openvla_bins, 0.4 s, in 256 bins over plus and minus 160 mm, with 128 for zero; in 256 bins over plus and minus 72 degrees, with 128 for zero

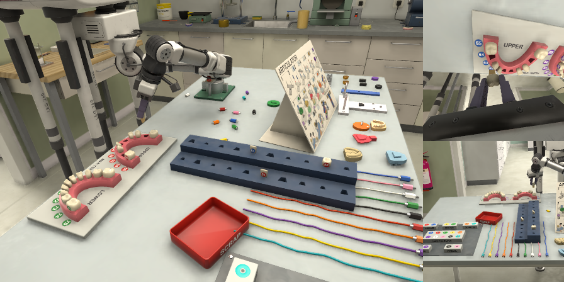R -236 -98 962, -35 80 49, -1 52 -85, 25. Base. Camera 531, -5 -85 -52

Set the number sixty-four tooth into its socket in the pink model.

129 143 137 128 128 128 0 128 128 128
